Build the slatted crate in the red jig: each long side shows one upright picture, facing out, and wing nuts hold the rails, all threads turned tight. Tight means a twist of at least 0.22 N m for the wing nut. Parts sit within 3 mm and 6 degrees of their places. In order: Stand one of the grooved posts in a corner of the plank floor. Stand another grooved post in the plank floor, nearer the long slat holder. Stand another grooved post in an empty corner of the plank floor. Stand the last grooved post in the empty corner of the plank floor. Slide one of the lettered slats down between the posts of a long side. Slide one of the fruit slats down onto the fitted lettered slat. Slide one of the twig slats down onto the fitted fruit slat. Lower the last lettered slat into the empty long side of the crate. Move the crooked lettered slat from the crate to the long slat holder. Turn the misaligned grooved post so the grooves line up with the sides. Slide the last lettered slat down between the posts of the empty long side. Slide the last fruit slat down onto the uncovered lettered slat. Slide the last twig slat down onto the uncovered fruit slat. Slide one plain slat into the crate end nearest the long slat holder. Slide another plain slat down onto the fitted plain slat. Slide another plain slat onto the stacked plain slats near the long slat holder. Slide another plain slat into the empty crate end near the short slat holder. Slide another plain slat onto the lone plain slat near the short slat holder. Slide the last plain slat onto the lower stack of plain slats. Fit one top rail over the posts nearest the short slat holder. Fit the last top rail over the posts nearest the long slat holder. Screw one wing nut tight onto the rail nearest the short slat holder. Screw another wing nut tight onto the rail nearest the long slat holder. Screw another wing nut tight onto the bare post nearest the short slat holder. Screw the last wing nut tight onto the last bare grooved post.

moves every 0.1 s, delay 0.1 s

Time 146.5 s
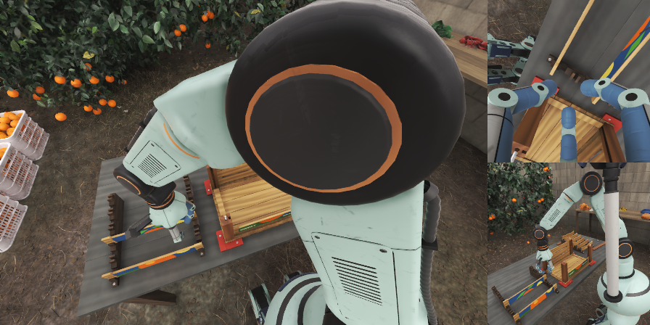C552 R455639296503600493468507595032t500476647i521512646m479512646e514519276 E482552

R457535472
R462532476
R474526483
R486520491
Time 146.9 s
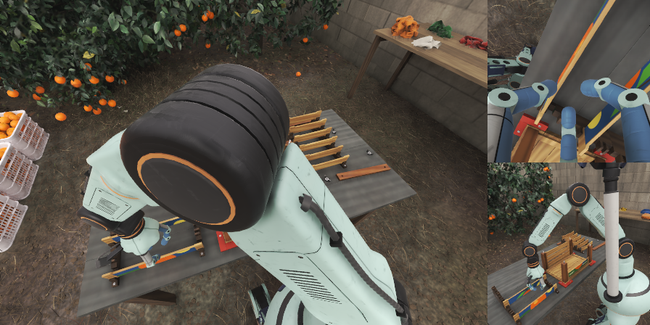C552 R437652285504600494468507595032t500476647i521512646m479512646e497530276 E482552

R494512496
hold
hold
hold
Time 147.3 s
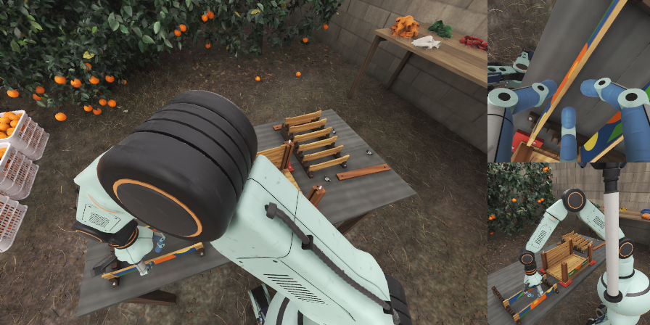C552 R433658282503600493468507595032t500476647i521512646m479512646e492534275 E482552

R500508500t500506500i496498500m504498500
R500516500
R500519500500499500500t500506500i496498500
R500517500t500506500i496497500m504498500
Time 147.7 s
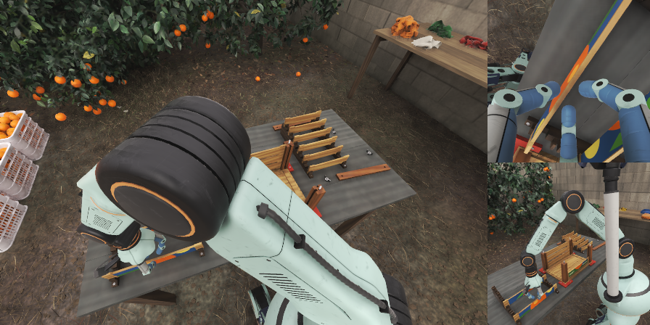C552 R433662282503600493468507595024t500481647i518511647m482510646e490536276 E482552

R501515500t500506500i496497500m504498500
R500512500t500506500i496497500m504498500
R500507500t500506500i496498500m504498500
Rt500501499i496498500m504497500
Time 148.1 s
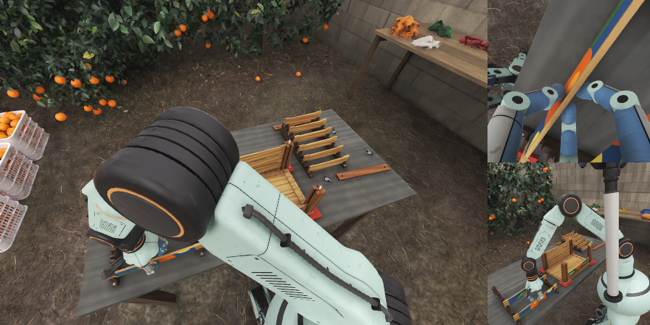C552 R434668282503600493468507594014t500487647i514508647m486508646e487539277 E482552

R500500500t500500499i495497500m500499500
Rm499500500
Ri495496499
Ri495496500
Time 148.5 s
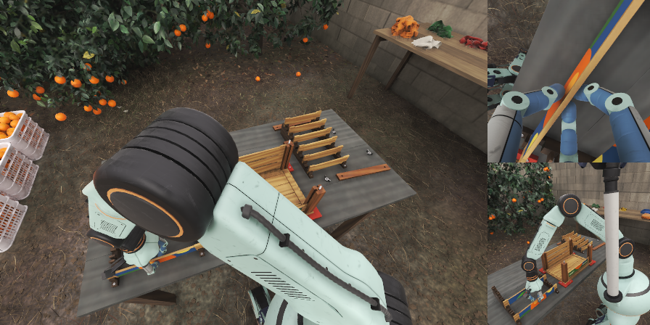C552 R434668282503600493468507594012t500486647i510507647m487508647e487539277 E482552

Ri495496499
Ri494496499
R500498500t500506497i493495495m507496497
R500487500t500511495i488491491m513492493
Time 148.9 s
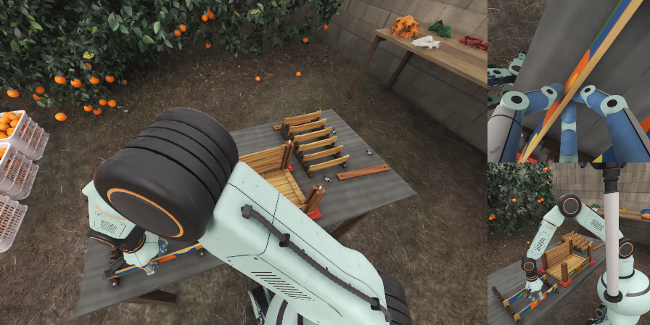C552 R434668282503600493468507594010t500486647i507506648m486508647e487539277 E482552

R500472500t500515493i485489488m517490490
R501456500t500514493m512492492
R501444500t500514493m512492492
R501437500
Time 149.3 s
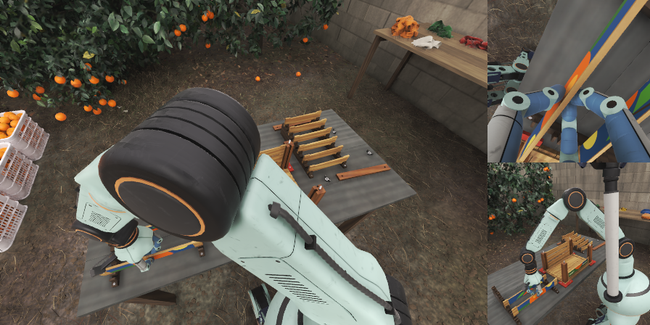C552 R434654283503600493468507594003t500488646i503506646m492505645e493533275 E482552

R504436501
R515440506
R528448510
R542464516
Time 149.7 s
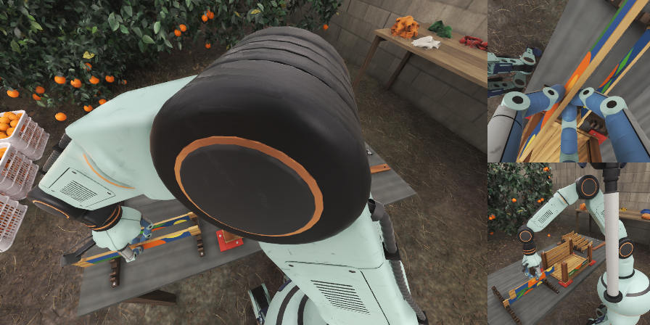C552 R438627284502600493467507594003t500488646i503506646m492505644e507521272 E482552

R553479520
R559491522
R561497522
R562499523
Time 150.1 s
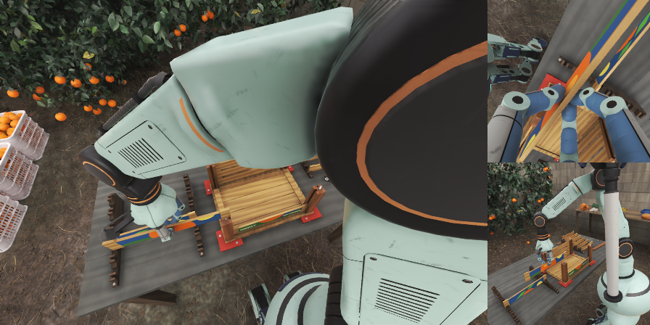C552 R461619293502600493467507594003t500488646i503506646m492505644e527512270 E482552

R562500523i489489491
R561500523
R562500523500500499500
R562499523
